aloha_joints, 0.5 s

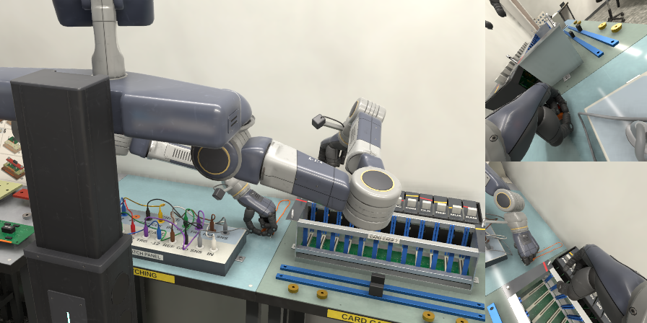R joints 88 80 -78 95 104 -72 -21, 440 -363 211, -8 16 -98, 88 47 0, 12, tips 15 28 124, 15 66 125, 7 44 74, -10 40 66, -21 39 59. L joints -5 65 -96 58 99 -34 -39, 438 -204 -3, 0 -11 -99, -2 99 -11, 0, tips 18 -37 105, 20 -51 107, 6 -43 71, -10 -40 63, -21 -40 57. Torso joints 560. Base. Camera -829 -551 787, 88 28 -39, 31 -95 1
[-0.088, 1.140, -1.679, 1.008, 1.727, -0.593, -0.689, 0.00, 0.018, -0.037, 0.105, 0.020, -0.051, 0.107, 0.006, -0.043, 0.071, -0.010, -0.040, 0.063, -0.021, -0.040, 0.057, 1.529, 1.402, -1.362, 1.653, 1.810, -1.248, -0.366, 0.13, 0.015, 0.028, 0.124, 0.015, 0.066, 0.125, 0.007, 0.044, 0.074, -0.010, 0.040, 0.066, -0.021, 0.039, 0.059, 0.560, 0.000, 0.000, 0.000]

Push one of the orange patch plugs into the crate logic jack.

[-0.088, 1.137, -1.679, 1.006, 1.726, -0.593, -0.692, 0.00, 0.018, -0.039, 0.105, 0.020, -0.050, 0.107, 0.006, -0.043, 0.068, -0.010, -0.041, 0.060, -0.021, -0.041, 0.055, 1.529, 1.402, -1.362, 1.653, 1.810, -1.248, -0.366, 0.13, 0.015, 0.028, 0.124, 0.015, 0.066, 0.125, 0.007, 0.044, 0.074, -0.010, 0.040, 0.065, -0.021, 0.039, 0.059, 0.560, 0.000, 0.000, 0.000]
